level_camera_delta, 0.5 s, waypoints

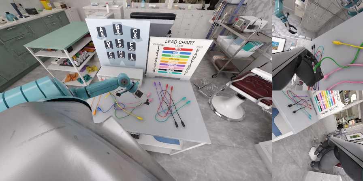R 504 423 -34, 42 91 -6, 14 0 99, 24, tips 15 27 124, 21 66 125, 4 66 125. L 57 525 350, 30 89 34, -73 -1 68, 1, tips 17 -35 106, 18 -58 108, 7 -45 63. Base. Head 43 50. Camera 601, 0 76 64, 100 0 0

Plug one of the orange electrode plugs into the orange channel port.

R500500500t500500500i500500500m500501500 L521566456497540504499t504484491i504517488m500500500 B500500500
